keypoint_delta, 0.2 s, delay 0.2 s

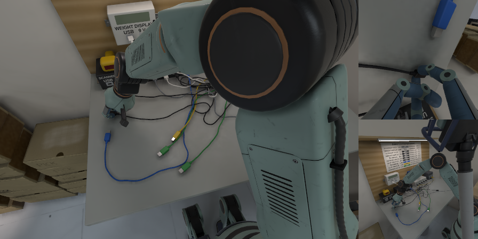R -236 508 374, -47 88 11, -85 -48 20, 19, tips 0 29 103, 12 1 144, -11 1 145. Base. Head -15 56. Camera 1371, 0 83 56, 100 0 0

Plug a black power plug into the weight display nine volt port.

R503478500496498503504502502t500500499i479496488m520496489 B500500500
